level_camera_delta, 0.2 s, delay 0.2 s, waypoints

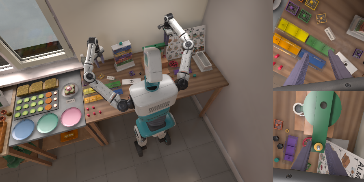R 226 1081 1255, 0 100 0, -23 0 97, 38. L -384 1083 1000, 0 100 0, 57 0 82, 53. Base. Camera 1391, -5 84 54, 100 5 0

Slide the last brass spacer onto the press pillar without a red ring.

R501478499500501499500 L500500500500501499500 B500500500
